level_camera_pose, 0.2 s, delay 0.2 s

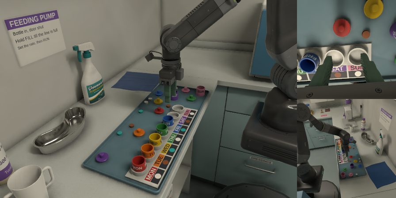R 65 407 740, 0 100 -1, 43 1 90, 49. Camera 1371, -2 49 87, 100 5 0
R516602435500600499543501590049

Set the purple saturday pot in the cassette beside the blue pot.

R521604458500600499543501590049
